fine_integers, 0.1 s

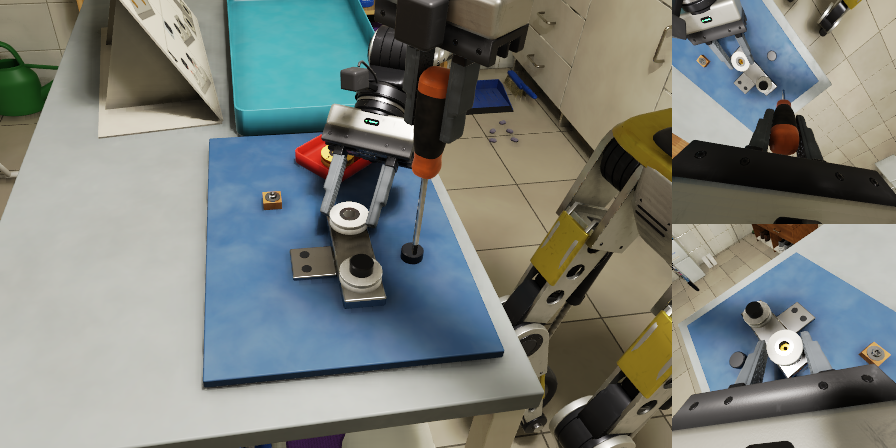R 484 -48 57, 49 59 -64, 77 -64 0, 47. L 465 83 258, 0 0 -100, -42 91 0, 29. Camera 703 488 530, -27 -71 -65, -94 33 2
48353,-4797,5696,-23199,-10850,-10873,4670,46457,8337,25790,6741,-30676,-29,2891

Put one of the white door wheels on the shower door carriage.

48278,-4858,5498,-23199,-10852,-10879,3671,46406,8331,25811,6742,-30675,-29,1900
